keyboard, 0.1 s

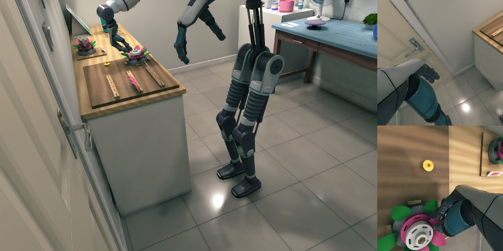R -440 494 1692, 73 68 6, -64 65 41, 0, tips 22 47 154, 34 68 154, 9 67 155. L 27 250 822, 27 96 12, 87 -30 39, 119, tips 22 14 152, 30 -130 154, 6 -130 154. Base. Camera 1398, -4 56 83, 100 7 0

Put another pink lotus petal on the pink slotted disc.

R> thumb 0 -1 0 index 0 1 0
